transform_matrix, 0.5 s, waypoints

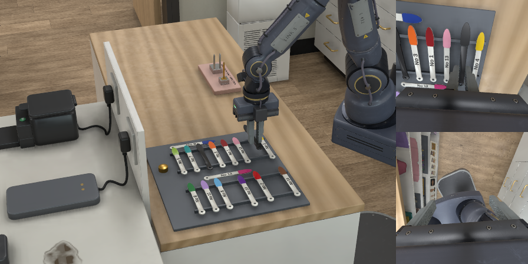R 250 -169 281, 0 0 -100, -31 -95 0, 110. L 224 471 55, 0 0 -100, -55 -84 0, 11. Base. Camera -666 1672 1000, 57 -63 -53, -75 -66 -2
right matrix: 0.952 -0.306 -0.003 0.250 -0.306 -0.952 0.003 -0.169 -0.003 -0.002 -1.000 0.281; gripper: 0.110
left matrix: 0.836 -0.549 0.000 0.224 -0.549 -0.836 0.001 0.471 0.000 -0.001 -1.000 0.055; gripper: 0.011
base: 0.000 0.000 0.000

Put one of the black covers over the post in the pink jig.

right matrix: 0.952 -0.306 -0.003 0.251 -0.306 -0.952 0.003 -0.169 -0.004 -0.002 -1.000 0.281
left matrix: 0.835 -0.550 -0.001 0.384 -0.550 -0.835 0.000 0.347 -0.001 0.000 -1.000 0.104; gripper: 0.009
